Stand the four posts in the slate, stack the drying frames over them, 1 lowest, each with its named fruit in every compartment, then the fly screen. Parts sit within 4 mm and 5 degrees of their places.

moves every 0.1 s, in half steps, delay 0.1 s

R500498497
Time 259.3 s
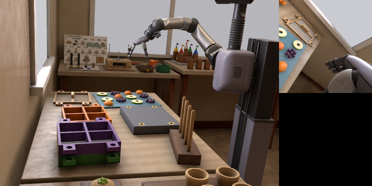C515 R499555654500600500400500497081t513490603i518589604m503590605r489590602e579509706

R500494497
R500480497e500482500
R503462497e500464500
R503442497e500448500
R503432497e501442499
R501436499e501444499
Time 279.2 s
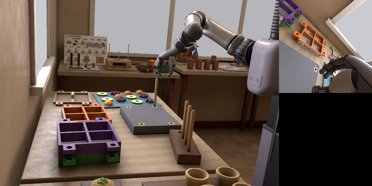C515 R528557537500600504400499508025t513520605i520558605m505559605r491534555e566501607

R534500365496470498500e469486404
R534498365496468498500e474490401
R535500367496468498500e478494403
R534500368497468500500e483498402
R534500368497468500500e487504400
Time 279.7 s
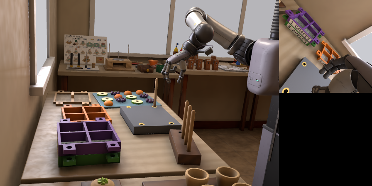C515 R535557510500600502401500486025t513520605i520558605m505559605r491534555e560498587

R532502370497468500500e491508399
R531504374497470500500e495512404
R529508384497472500500e499514411
R524506408497478500500e501514431
R517506436497484500500
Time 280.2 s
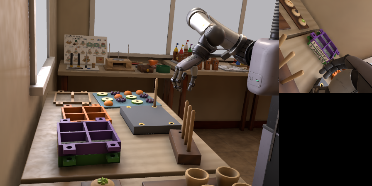C515 R540558485500600501406501466025t513520605i520558605m505559605r491534555e559500568

R510502466
R505500485
hold
R501500499
hold
hold
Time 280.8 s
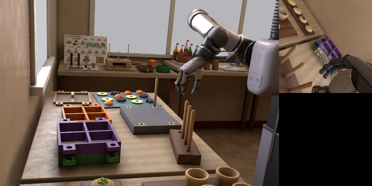C515 R541559480500600500407500462025t513520605i520558605m505559605r491534555e560501564

hold
hold
R501500501
hold
hold
R501498501
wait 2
R503506500
R501514499
R501528499
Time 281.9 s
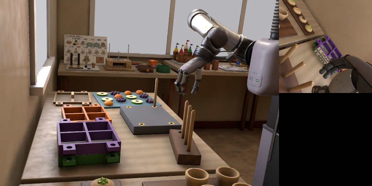C515 R541559481500600500407500462025t513520605i520558605m505559605r491534555e559501565

R500538500
R500544500
R500542500t500505500i500497501m500497501
R501534501t500506500m500496501
R503524500t500506500i500496500m500495500e493516498
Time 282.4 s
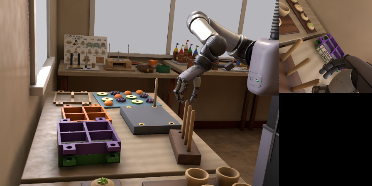C515 R541567481500600500407500462022t513522605i520557606m505557605r491534555e558504564

Rt500506500i500493500m500494500
Rt500505500m500494500
Rt499505500i499494500m500495500
Rt499505500i499493500m500494500
Rt500501500i500493500m500494500
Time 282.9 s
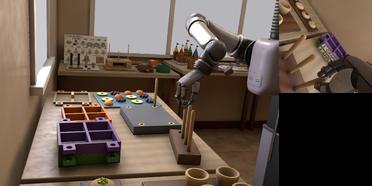C515 R541569481500600500407500462007t513530605i520549606m505550606r491534555e558506563

Rt501505499i500498499m500498499
Rt501510496i499498497m499497497r500500499
Rt501514495i499498498m499497497r500500497
Ri499496498m500495497
Rt501510496
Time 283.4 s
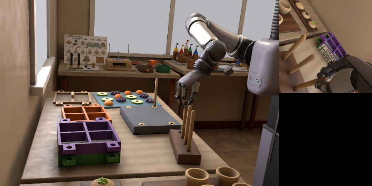C515 R541569481500600500407500462004t513532604i520548605m505549605r491534553e558506564

R501494499t500509497r500500498
R501486499r500500498
R501466499
R501442501r500500498
R500424511
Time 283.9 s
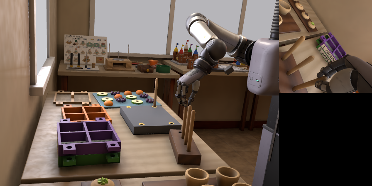C515 R541566481500600500407500462004t513532604i520547605m506549605r492534551e559504564

R497420527e510468537
R492432553r500501498e505474561
R487454583500500503500e501482589
R483474608e501490610
R479488625498500504500e505500626
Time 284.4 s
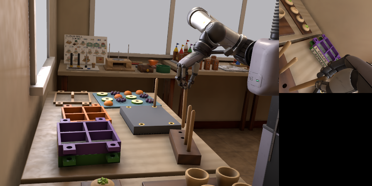C515 R539553492499600500407499462004t513532604i520547605m506549605r492535548e560498577

R481500624r500501499e511508624
R483508611500500503500e514516612
R488520584
R494528555
R496532528
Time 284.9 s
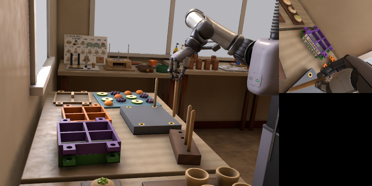C515 R536554513497600499407497462004t513532604i520547605m506549605r491536547e562501598

R500530511
R501520501
hold
hold
hold
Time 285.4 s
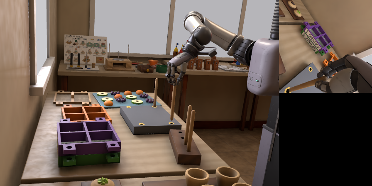C515 R535559515498600499407497462004t513532604i520547605m506549605r491536547e561503599

hold
hold
R500500497
R502498496
hold
R502498496
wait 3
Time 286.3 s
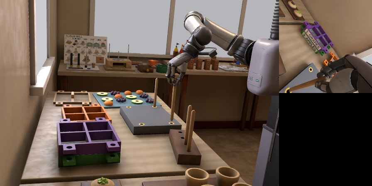C515 R535559515498600499407497462004t513532604i520547605m506549605r491536547e561503599

R503502500
R504506499501500501500
R507510499503500503500
R507512499
R506514497
R504514499
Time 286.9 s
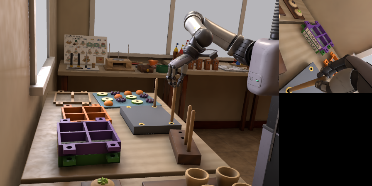C515 R536561515496600500407497462004t513532604i520547605m506549605r491536547e561503598

R501514499
R501514499
R501514499
R501514499
R501514499
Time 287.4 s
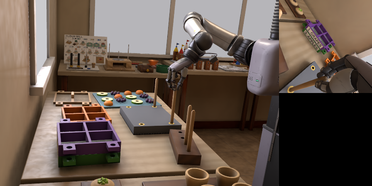C515 R536565515496600500407497462004t513532604i520547605m506549605r491536547e560504598

R501514499
R501514499
R501514499
R501514499
R501514499
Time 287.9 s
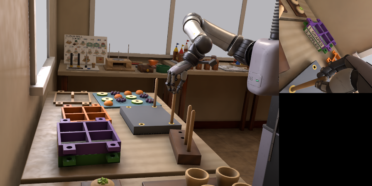C515 R536567515496600500407497462004t513532604i520547605m506549605r491536547e560505597

R501514499
R501512499
hold
hold
hold
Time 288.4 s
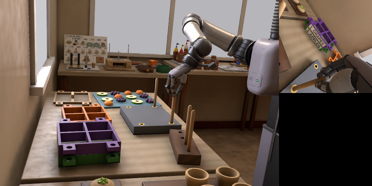C515 R536570515496600500407497462004t513532604i520547605m506549605r491536547e559506597

hold
hold
Rt502510497m499494497
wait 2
Rt501507498i499497499m500496498
R501498499t500502500i500499500m500499500
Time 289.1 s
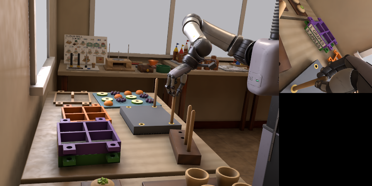C515 R536570515496600500407497462004t514532605i520547605m505548605r491536547e559506597

Rt500499500i500501500m500501500
Rt500498500i500502500m500502500
R501492499t500497500i500504500m500504500e499504501
R500482497t500495500i500505500m500505500
R503466489500498500500t500491500i500509500m500508500r500499504
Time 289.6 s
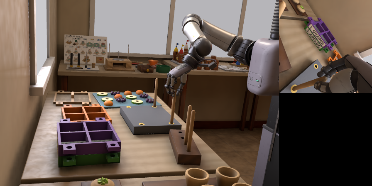C515 R536569515496600500407497462012t513528605i521551605m505553605r491536547e559506597

R505456476500496500500m500506500r500498505
R509456448500488500500m500503500r500498506
R512462418501482499500t499498500i499501500r500499505
R514474392501476499500e486494415
R516482373500474497500e486502399
